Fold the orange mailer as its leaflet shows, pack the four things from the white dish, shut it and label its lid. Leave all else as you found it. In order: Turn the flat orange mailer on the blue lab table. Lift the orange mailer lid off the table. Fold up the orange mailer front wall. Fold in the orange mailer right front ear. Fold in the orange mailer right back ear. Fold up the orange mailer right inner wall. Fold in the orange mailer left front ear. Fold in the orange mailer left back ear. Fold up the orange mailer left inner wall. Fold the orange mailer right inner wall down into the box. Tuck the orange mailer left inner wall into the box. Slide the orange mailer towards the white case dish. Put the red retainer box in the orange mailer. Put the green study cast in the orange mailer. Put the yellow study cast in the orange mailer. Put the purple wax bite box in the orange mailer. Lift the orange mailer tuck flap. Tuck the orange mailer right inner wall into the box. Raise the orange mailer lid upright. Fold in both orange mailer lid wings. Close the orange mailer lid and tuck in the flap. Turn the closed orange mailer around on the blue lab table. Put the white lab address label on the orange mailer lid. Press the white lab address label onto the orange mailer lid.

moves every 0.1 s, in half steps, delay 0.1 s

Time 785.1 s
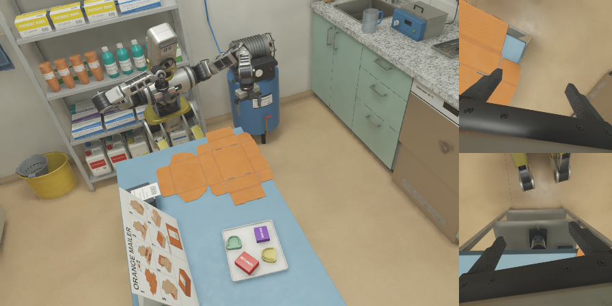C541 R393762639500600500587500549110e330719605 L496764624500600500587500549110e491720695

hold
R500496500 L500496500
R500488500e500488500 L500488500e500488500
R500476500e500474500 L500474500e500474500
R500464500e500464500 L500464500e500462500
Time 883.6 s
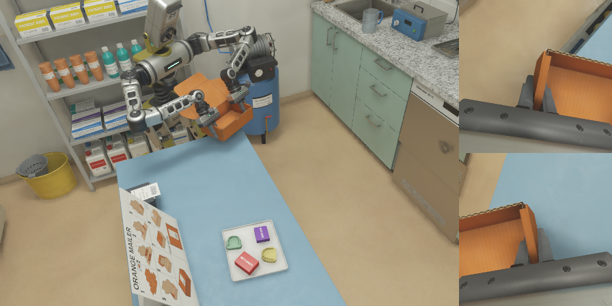C541 R459772592536588470436500423009e378724569 L494772634536588470436500423009e502705715

B482499582
R501500502 B482499580
B482498577
B483499574
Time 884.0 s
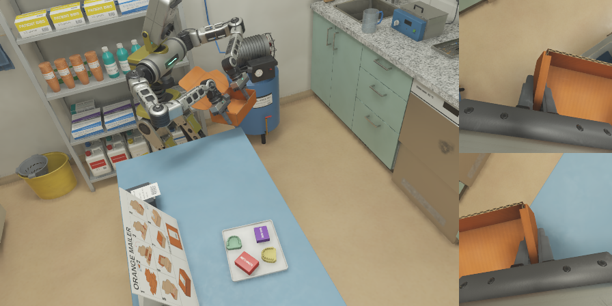C541 R476772622543588481459500409009e407724579 L498772671542588481459500409009e481705755

B484499570
R500500500 B486499564
B487499557
R499500498 B488499551
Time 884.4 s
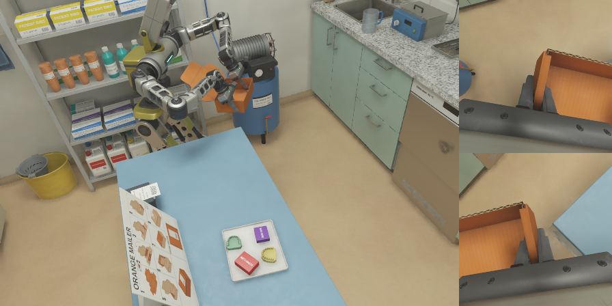C541 R482772643546588489476500403009e420724587 L494772696545588489476500403009e465705772

B490500543
B492500535
L501500497 B494500526
R499500498 L501500497 B496500518
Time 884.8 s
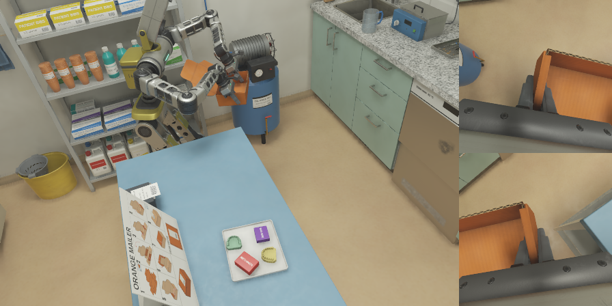C541 R484772660547588496491500400009e431724596 L489772715547588495490500400009e448705786

R498500496 L501500497 B499500509
B504500506
B513500512
B526501524
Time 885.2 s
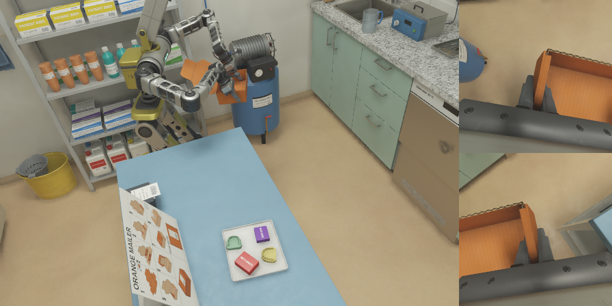C541 R484772663547588497493500400009e433724597 L488772717547588496493500400009e447705787

R504502503 B538501537
B548502547
B555503554
R499500503 L501500502 B561503559
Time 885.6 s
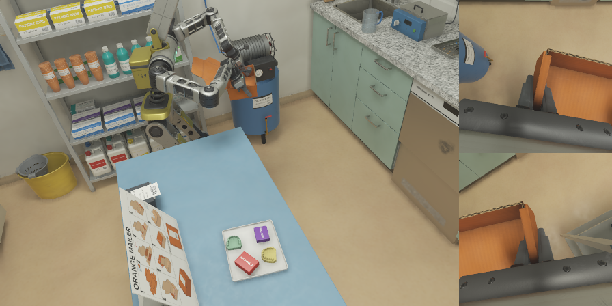C541 R502772675547588502503500400009e457724604 L500772730547588501503500400009e452705795

B564503563
B565504564
B563504562
L498500501 B559503557
